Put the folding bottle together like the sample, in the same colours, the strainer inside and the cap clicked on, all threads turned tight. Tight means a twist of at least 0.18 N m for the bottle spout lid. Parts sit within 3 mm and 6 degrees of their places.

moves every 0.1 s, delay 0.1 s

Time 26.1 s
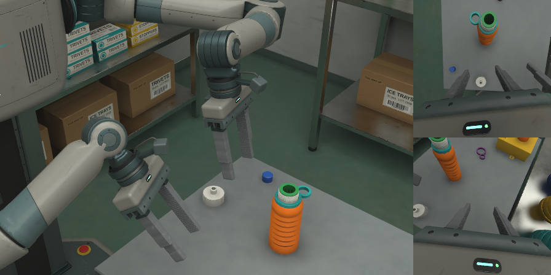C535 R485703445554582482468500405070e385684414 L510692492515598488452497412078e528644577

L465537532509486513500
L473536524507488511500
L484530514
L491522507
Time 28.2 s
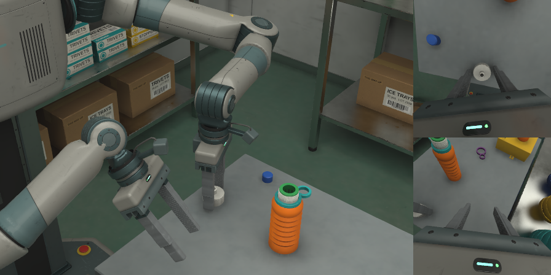C535 R485703445554582481468500405070e385684414 L498724502500600501469500405066e524660582

hold
hold
hold
L499499500500500499495
hold
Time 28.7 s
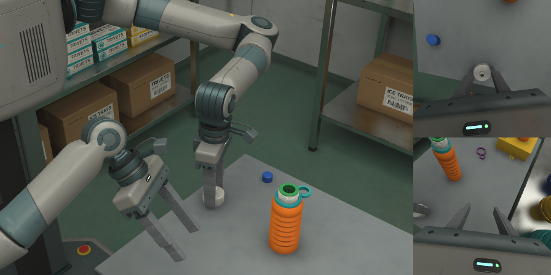C535 R485703445554582481468500405070e385684414 L498724502500600500469500405049e524660583

hold
hold
L499491500500499500500
L500481499500496500500
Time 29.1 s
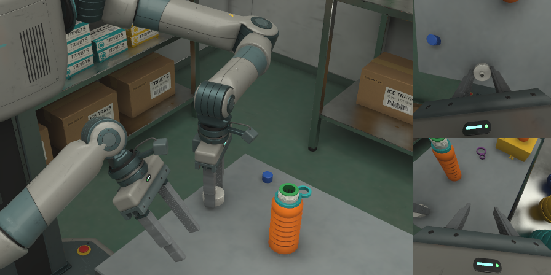C535 R485703445554582481468500405070e385684414 L498724502500600500469500405049e524660583

L505464494500487500500
R500499501 L512452487501477500500e506476485
R506496503500498498500 L520444479501469500500
R514493507500494494500 L526444473501464500500e507464476
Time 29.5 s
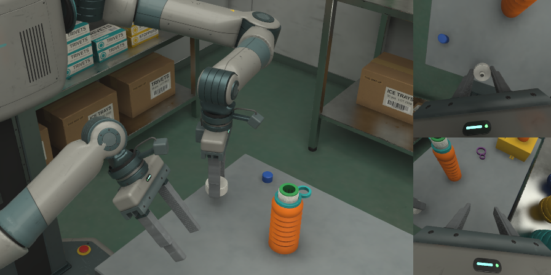C535 R485703445554582481468500405070e385684414 L501712500500600500485500401049e525656581

R528488513499489488500 L530447470500462500500e505461473
R540484520499484482513 L532450468500461500500e504460474
R547481524499481478500 L533453467500461499500e502456473
R550481526499479476524 L534456466500460499500e499462469
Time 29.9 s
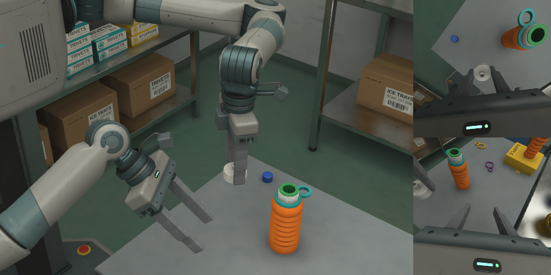C535 R495699450567574489480503402082e385684415 L511695490499600500528501404049e527644573

R550483526499478476500 L535458465500460499500e497466468
R550487526498478475506 L536461464500460499500e495473464
R547496525499479476500 L537467463499461499500e493469465
R543503522499481478500 L538473462499462499500e491471463
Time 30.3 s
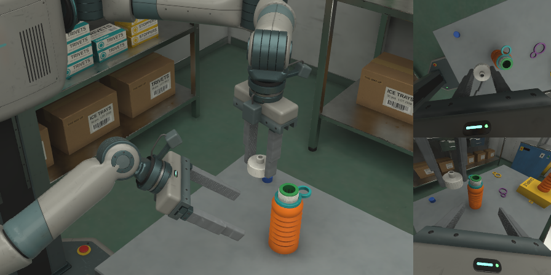C535 R512695458584554506506503400100e385688417 L523682478499600501568501426049e527632563

R530509515499487484500e500512509 L533488468499465499500
R518512509500493490500 L525502475500471499500e491495471
R507510504500497495500 L515514486500480499500
L507515493
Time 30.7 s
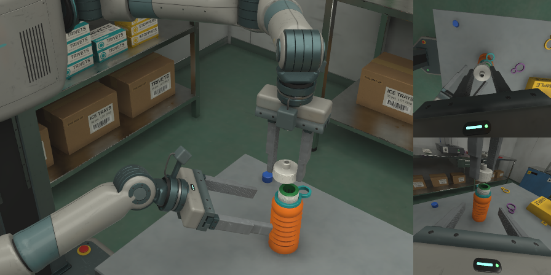C535 R522698463590539519520500402100e384692420 L534679468499600500590501457049e524625552

L501511498
hold
hold
hold
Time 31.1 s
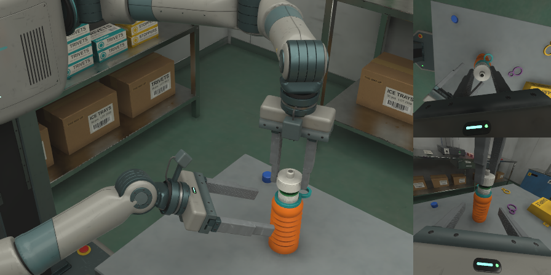C535 R523699463591538519521499402100e385694420 L535682466500600500593500463049e523626550

hold
hold
R506501502e505495505 L499502500
R513504504 L499505500
R523509507 L499509500
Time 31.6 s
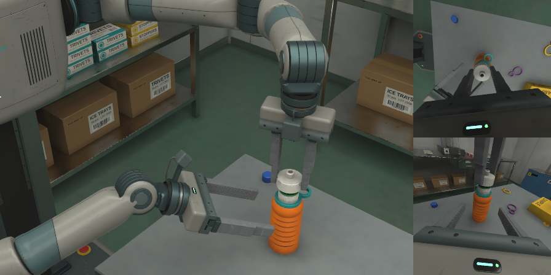C535 R524699463591538519521500402100e386693422 L535683466499600500593501463049e524626550

R530514509500500500495 L499512500
R534515510 L500511500
R533513509500500500495 L499509500
R526509507 L499506500
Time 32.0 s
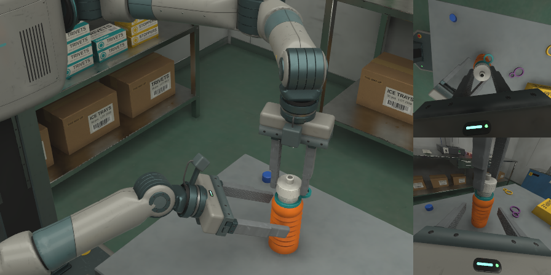C535 R532703465591538520521500402095e392693426 L535686466499600500593500463049e524628550

R517505504500500500495
R508502502
R503501501500500500496 L498501500
hold
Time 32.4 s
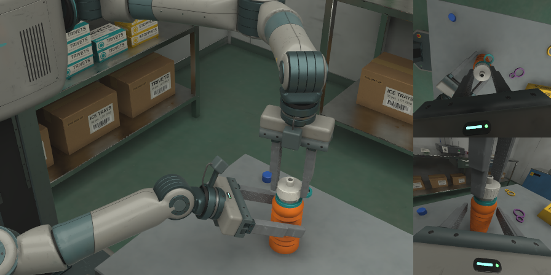C535 R540706467590538520521500402082e398692430 L535687466499600500593500463049e524628550

R499500500500500500495
hold
R498499500500500500495
hold
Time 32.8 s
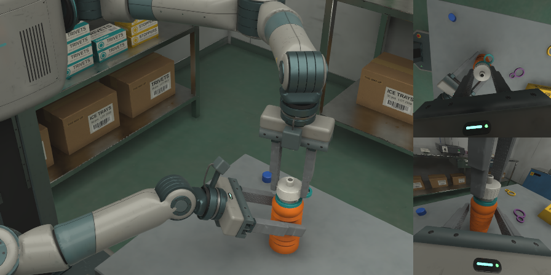C535 R540706467590538520521500402077e398692430 L535687466500600500593500463049e524628550

R498498500500500499495
hold
R499499500500500500495
hold
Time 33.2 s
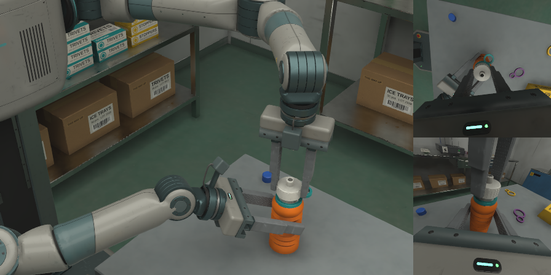C535 R540706467591537520521500402064e398692430 L535687466500600500593500463049e524628551

R499499500500501500495
hold
hold
hold
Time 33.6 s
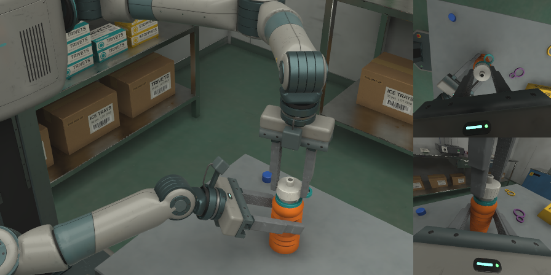C535 R540706467591538519521500402064e398692431 L535687466500600500593500462049e524628551

hold
L498501500500516500500
L498502500500533500500
L498502500500551500500
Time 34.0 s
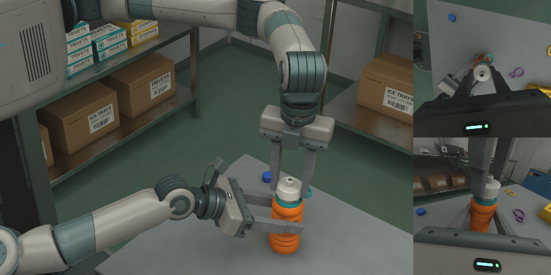C535 R540706467591538519521500402064e398693431 L535687466500600500592500460049e524628551

L498502500500561500500
L498502500500567500500
L498501500500569500500
L498501500500570500500
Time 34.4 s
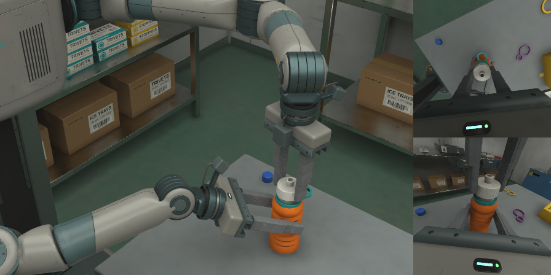C535 R540706467591538519520499402064e398693431 L535687466500600500551500414049e524628550

L498501500500570500500
L498501501499570500500
L498501501499570500500
L498501501500570501500
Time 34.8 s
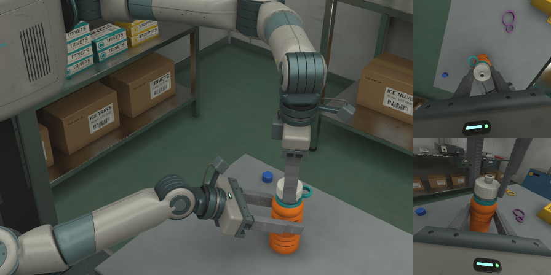C535 R540706467591538519521499402064e398693431 L535687466500600501474501403049e523628550

L498501500500570501500
L498501500500570501500
L498501501500570501500
L498501501500569501500
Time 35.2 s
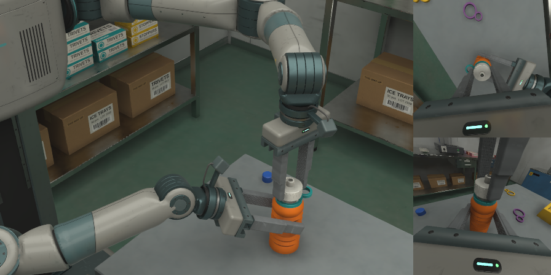C535 R540706467591538519520499402064e398693431 L535688466501600501413501450049e523628550

L498501501500569501500
L498501501500569501500
L498501501500570501500
L498501501500570501500
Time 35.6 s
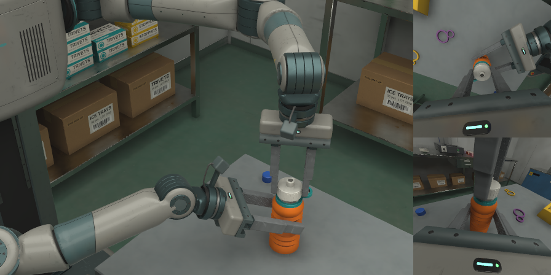C535 R540706467591538519520499402064e398693431 L535688466501600500404501526049e524628550

L498501501500570501500
L498501501500570501500
L498501501501570501500
L499501501501570500500
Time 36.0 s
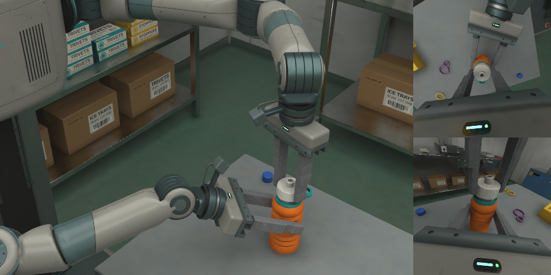C535 R540706467591538519520500402064e398693431 L535688466501600499451501587049e524628551

L499501501501570500500
L499501501500569500500
L499501501500569500500
L499501501500569500500
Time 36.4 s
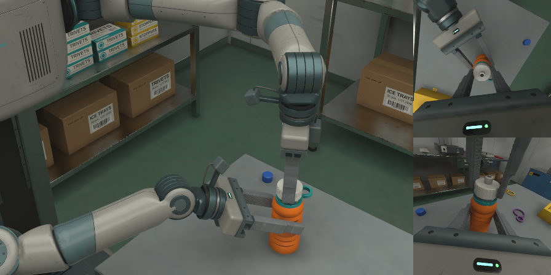C535 R540706467591538519520500402064e398693431 L535688466500600499528501596049e524628551

L499500500500568500500
L498500500500559500500
L498500500500547500511
L498500500500529500500
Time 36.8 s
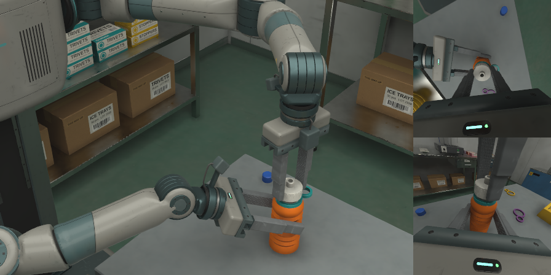C535 R540706467591538519520500402064e398693431 L535688466500600499586501551049e524628551

hold
hold
L499499501500499499500
L499499500500484499500
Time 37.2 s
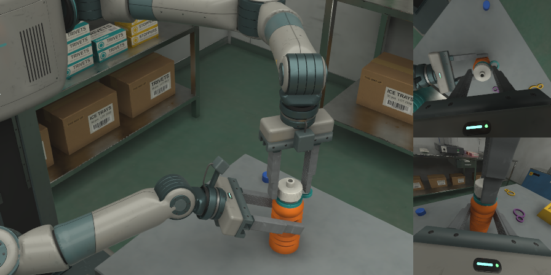C535 R540706467591538519520500402064e398693431 L535688466499600500596501528060e524628551

L499499500500466500500
Re502499500 L498499500500448500500e499498497
L498499500500438500500
L499498501500432500500
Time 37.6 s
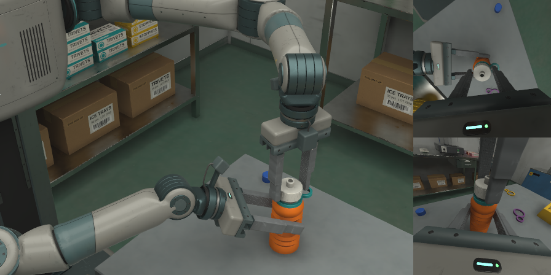C535 R540706467591538519521500402064e398693431 L535688466500600500583500555060e524628551

L499498501500430500500
L499498501500429500500
L498499500501429500500
L498499500501429500500
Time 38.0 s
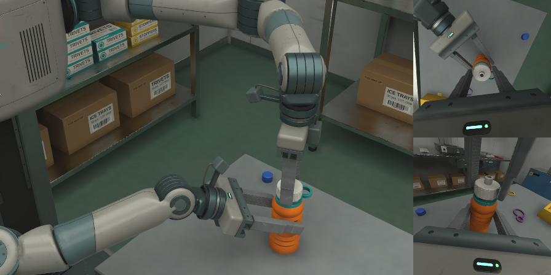C535 R540706467591538519520500402064e398693431 L535688466500600499510501600060e524628551

L498499500500429500500
L499499500500429500500
L499499500500429500500
L499499500500429500500
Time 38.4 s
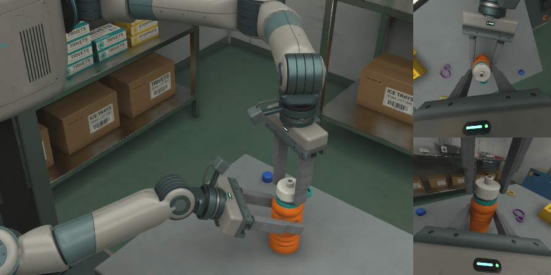C535 R540706467591538519521500402064e398693431 L535688466500600500443500582060e524628551

L498499500500429499500
L498499500500430499500
L498499500500430500500
L498499500500429500500
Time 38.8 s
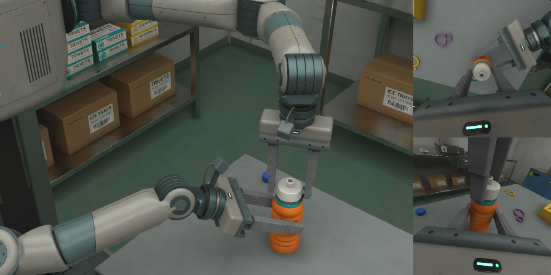C535 R540706467591538519521500402064e398693431 L535688466500600500401500515060e524629551

L499499500500429500500
L499499500501429500500e498500496
L499499500501429500500
L498498500500429500500
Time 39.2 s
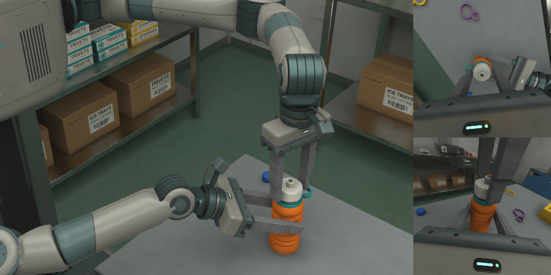C535 R540706467591538519521500402064e398693431 L535688466500600500421500438060e524629550

L498498500500429499500
L498499501500429499500
L499499501501429500500
L499499500500429500500
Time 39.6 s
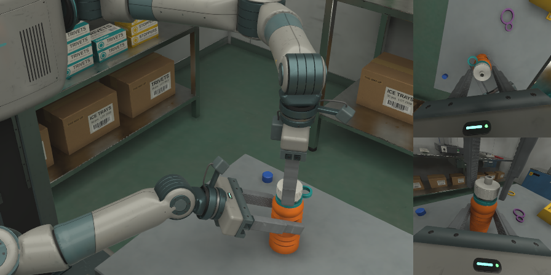C535 R540706467591538519521500402064e398692431 L535688466500600500501500400060e524629551

L499499500500430500500
L498499500500430500500
L498499500501431500500
L498499500501440500500e499499496
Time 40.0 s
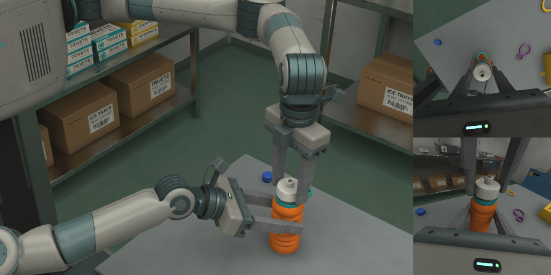C535 R540706467591538519521500402064e398692431 L535688466500600500565500424060e524630551

L499499500501453500500
L499498500500471500500
hold
hold
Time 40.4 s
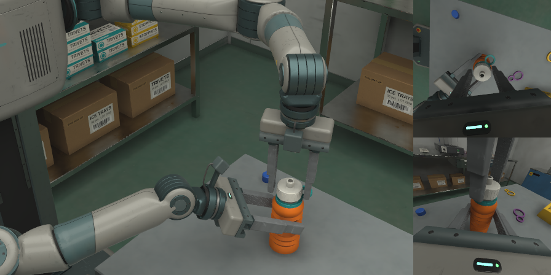C535 R540706467591538519521500402064e398692431 L535688466499600500597501476060e524629551

L498499500500499500493
hold
L498499500500500499493
hold
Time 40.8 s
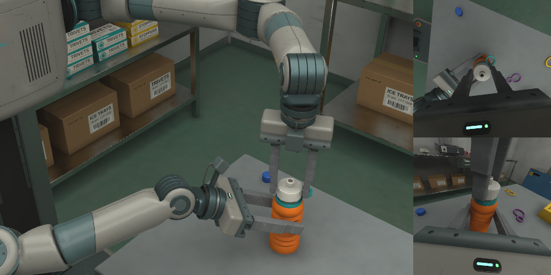C535 R540706467591538519521500402064e398692431 L535688466499600500598501478053e524629551

L498499501500500500493
hold
hold
L499499500500500500504
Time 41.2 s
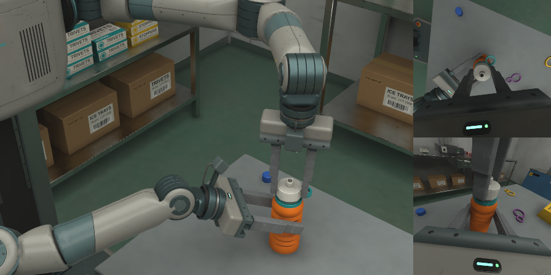C535 R540706467591538519521499402064e398693431 L535688466499600500598500478049e524629551

hold
hold
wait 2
L498499501500517499500
L498499501500535499500
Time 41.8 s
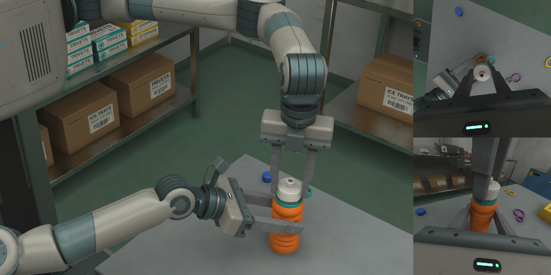C535 R540706467591538519521500402064e398692431 L535688466499600500597501478049e524629551

L498499501500554500500
L499499500500563500500
L499499500500568500500
L498499500500570500500
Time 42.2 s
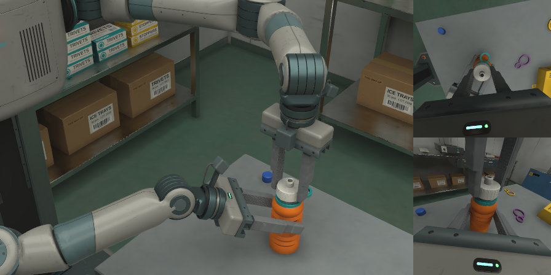C535 R540706467591538519521499402064e398692431 L535688466499600500569500427049e524629550

L498499501500571500500
L498499501499571500500
L498499501499571500500
L499499500500571501500
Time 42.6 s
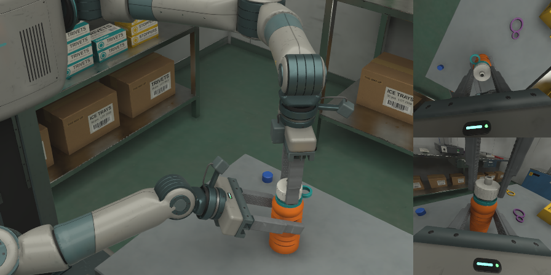C535 R540706467591538519521499402064e398693431 L535688466500600500495500400049e524629550

L499499500500571501500
L498499500500571501500
L498499500499571500500
L498499500499571500500
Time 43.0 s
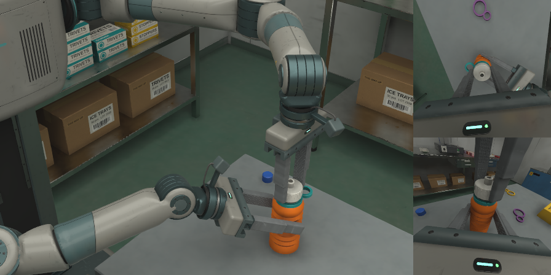C535 R540706467591538519521499402064e398692431 L535688466500600501424501435049e523629550

L498499500499571501500
L498499500500571501500
L498499500500571501500
L498499500500571501500
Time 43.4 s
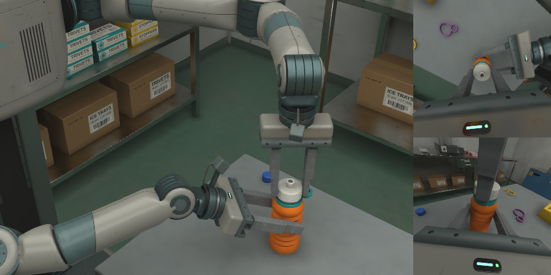C535 R540706467591538519520500402064e398692431 L535689466501600500401501511049e524629550

L498499501500571501500
L498499501500571501500
L498499501500571501500
L498499501501571501500
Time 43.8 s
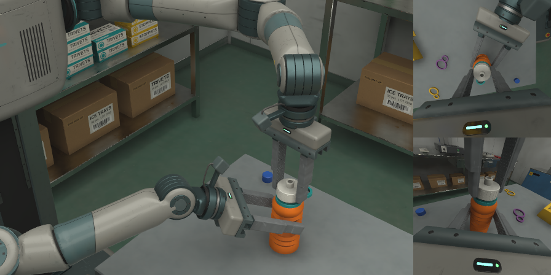C535 R540706467591538519520500402064e398692431 L535689466501600499439501579049e524629551

L498499501501571500500
L498499501501571500500
L498499501501571500500
L498499500501571500500
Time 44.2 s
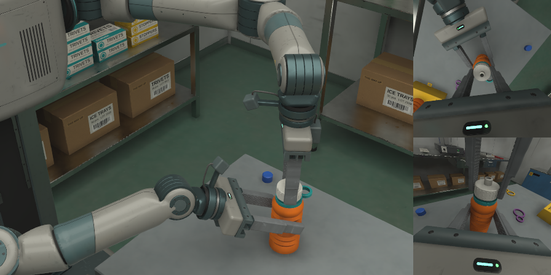C535 R540706467591538519521500402064e398693431 L535689466500600499516501599049e524629551

L498499500501571500500
L498499501500569500500
L498499501500560500500
L499499501500547500511
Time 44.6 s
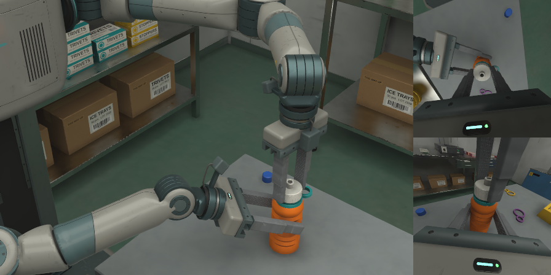C535 R540706467591538519521500402064e398693431 L535689466500600499582500557049e524629551

L499499500501529500500
L499499500501515500500
L498499500500505500500
L498499500500498500500
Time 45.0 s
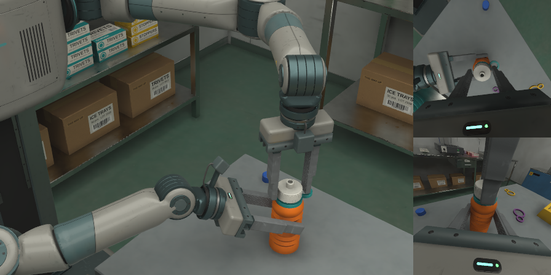C535 R540706467591538519521500402064e398692431 L535689466500600500596500527060e524629551

L498499500500483500500
L499499500500466500500
L499499500500448499500
Re501499499 L499499500500438499500e499498498
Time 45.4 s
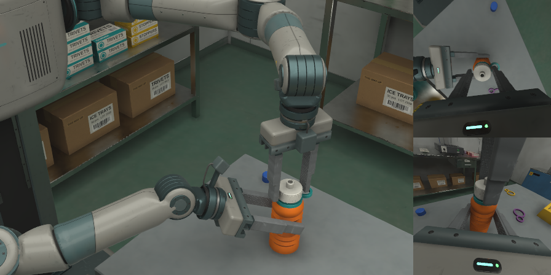C535 R540706467591538519521500402064e398692431 L535689466499600500588501547060e524629551

L499499500500432500500
L499498500500430500500
L498499501500429500500
L498499501500429500500
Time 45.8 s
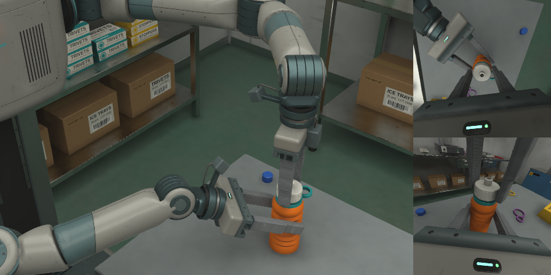C535 R540706467591538519520500402064e398692430 L535689466500600500521500598060e524628551

L498499501500429500500
L499499500500429500500
L499499500500429500500
L498499500500429500500
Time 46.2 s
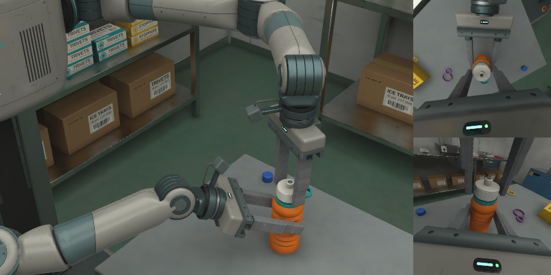C535 R540706467591538519521500402064e398692430 L535689466500600500452500588060e524628551

L498499500501429500500
L498499500501429500500
L498499500500429500500
L499498500500430499500
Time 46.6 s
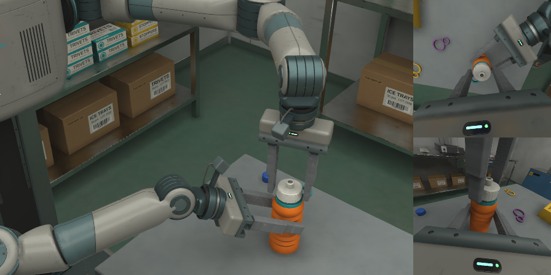C535 R540706467591538519521500402064e398692430 L535689466500600501403500525060e524629550

L499498500500430499500
L499498500500429500500
Re502499500 L498499500500429500500e499499497
L498499500500429500500
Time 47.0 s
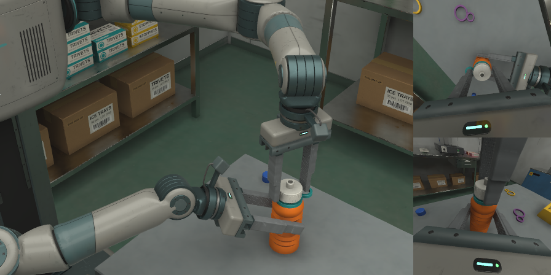C535 R540706467591538519521500402064e398692430 L535689466500600500415500448060e524629550

L498499500500429499500
L498499500501429500500
L499499501501429500500
L499499501500429500500
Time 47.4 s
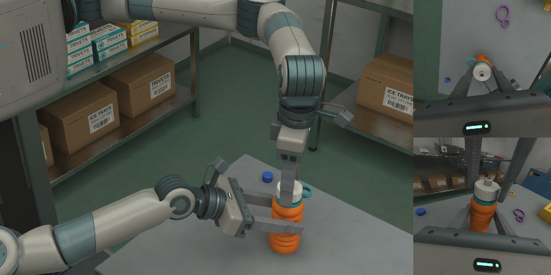C535 R540706467591538519521500402064e398692430 L535689466500600500479500402060e524629550

L499499500500429499500
L498498500500429499500
L498498500500430500500
L498498500500431500500
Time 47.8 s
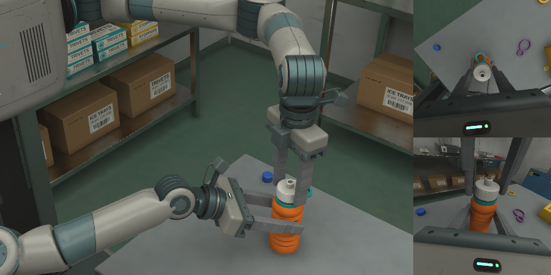C535 R540706467591538519521500402064e398692430 L535689466500600500557500418060e524629551

L499499500500441500500
L499499500501453500500
L499499500501471500500
hold
